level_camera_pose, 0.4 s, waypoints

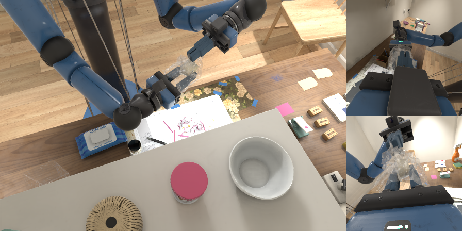R 58 600 473, 74 -2 67, 67 12 -74, 29. L 67 538 485, -76 24 -60, -62 0 79, 2. Camera 1016, 2 88 48, 100 -2 0
R515650368574498567567512426029 L517634371424524440438500579002

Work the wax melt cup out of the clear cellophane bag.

R510651364574498567567512427020 L517634371424524440438500579000
